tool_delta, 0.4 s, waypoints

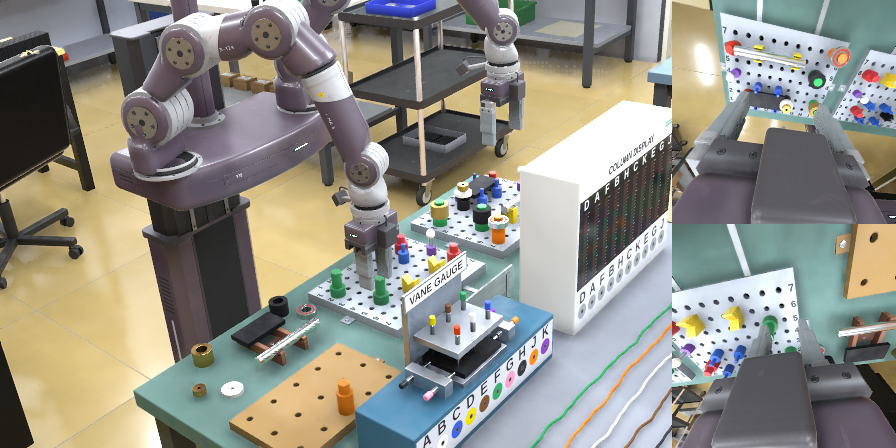R -4 796 1332, -1 100 1, -67 0 -74, 40. L 291 676 1685, 0 100 0, -67 0 -74, 94. Base. Camera 892, -4 46 89, 100 10 0

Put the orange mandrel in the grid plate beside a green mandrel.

R581645498500500500500 L501501500500500500500 B500500500
